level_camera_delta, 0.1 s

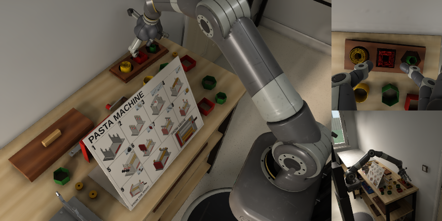R -56 826 968, -19 96 21, 62 -4 78, 64, tips 0 -45 176, 30 125 157, 0 43 178, -30 125 157. Base. Camera 915, 4 79 61, 100 -5 0

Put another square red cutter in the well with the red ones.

R525490484498487498501t500500500i500500500m500500500r500500500 B500500500
